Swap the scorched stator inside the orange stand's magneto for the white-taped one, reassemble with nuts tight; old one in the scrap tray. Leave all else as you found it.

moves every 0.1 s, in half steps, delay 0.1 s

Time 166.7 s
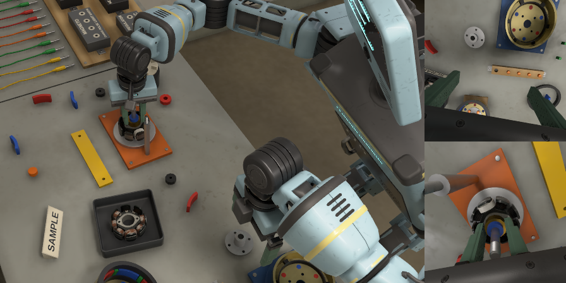C550 R468740467501600500400501496031e516691527 L534706366500600500540500408110e588666313

R501500502501548502518
R501500502501522502500
hold
hold
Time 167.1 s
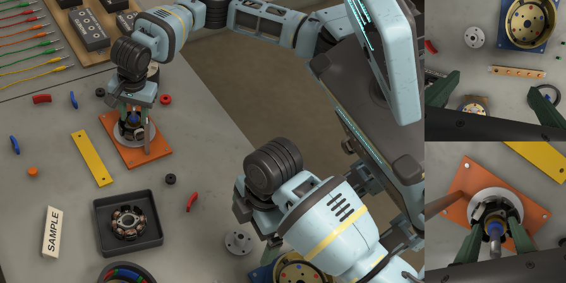C550 R468740468500600500404500528049e516691527 L534706366500600500540500408110e588665313

R500500500500500500500
hold
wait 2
R497500499500492500500
R497500499500452500500e500494500
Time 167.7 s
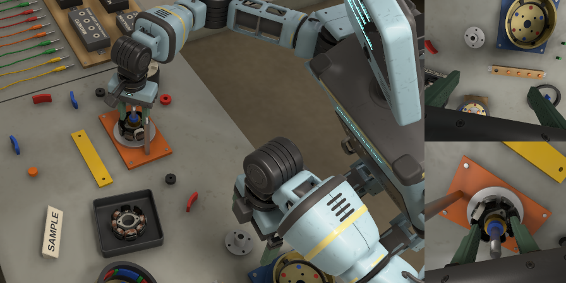C550 R468740468500600500404500527049e516691527 L534706366500600500540500408110e588665313

R500500500500410500500
R500500500500390500500
R500502500502388499500e500498500
R500500500500386500500
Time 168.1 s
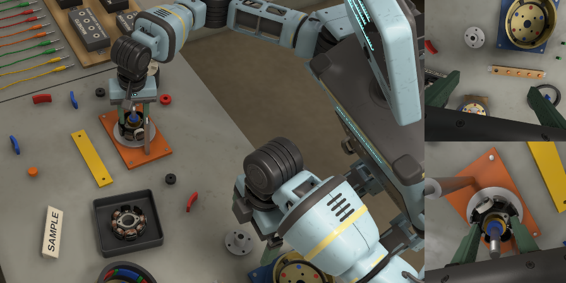C550 R468741468500600500407500462049e516691527 L534706366500600500540500408110e588666313

R500498500500386500500
R500500500500388500500e501498502
R502502499502388499500
R500500500502386499500
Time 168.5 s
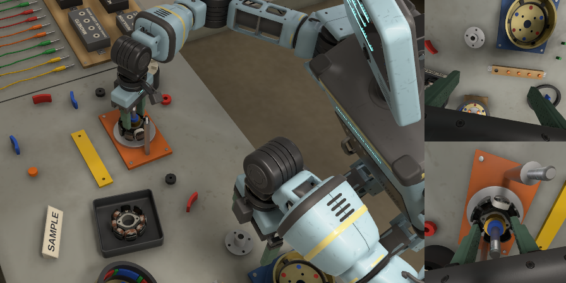C550 R468741468500600500467500405049e516691527 L534705366500600500540500408110e588666313

R499498498500386500500e500498500
R500500500500386500500
R500500500502386499500
R500500500502386499500e499496498
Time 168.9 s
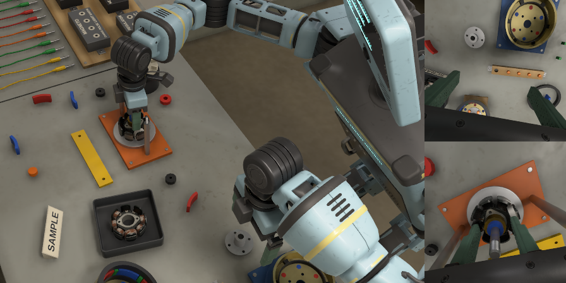C550 R468740467500600500550500414049e516691527 L534706366500600500540500408110e588666313

R500500500500386500500
R500500500500386500500
R500500500502388499500
R500500500500388500500e501496502
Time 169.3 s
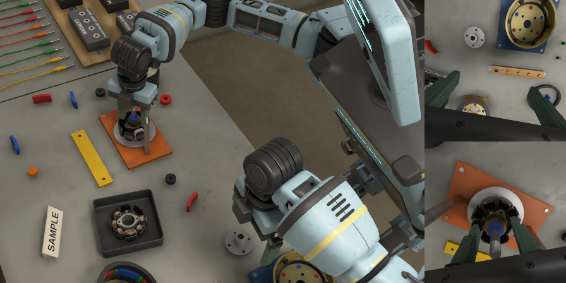C550 R468741467500600500598500481049e516691527 L534706366500600500540500408110e588666313

R500500500500386500500
R500500500500386500500
R500500500502386499500e499498498
R500500500502388499500
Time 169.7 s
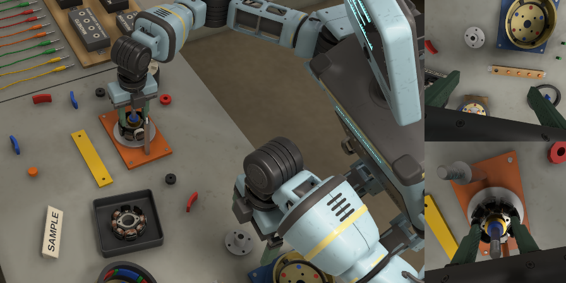C550 R468741467500600500578500562049e516690527 L534706366500600500540500408110e588666313

R500500500500386500500
R500500500500386500500e502500503
R500500500500388500500
R500500500500390500500
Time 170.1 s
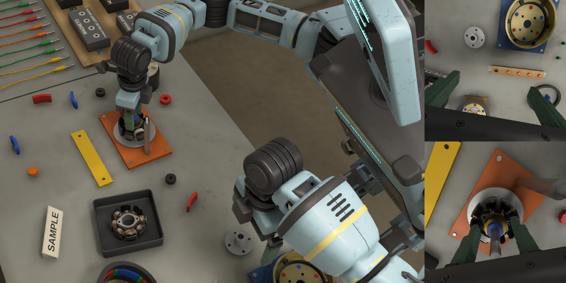C550 R468740467500600500505500600049e516690527 L534706366500600500540500408110e588666313

R500500500500412500500e501498502
R500500500500442500460
R500500500500470500460
R500502500502490499460
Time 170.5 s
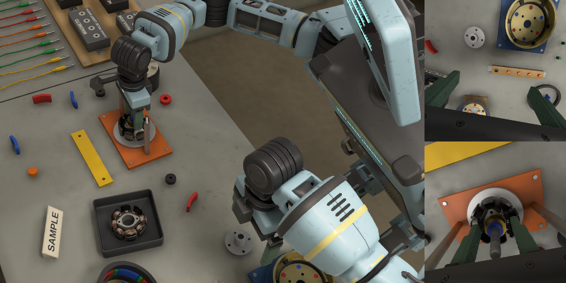C550 R468740467500600500450500586036e516690527 L534705366500600500540500408110e588666313

R500500500500498500490
R500500500500504500490
R500500500500540500490
R500500500500584500500e500496500
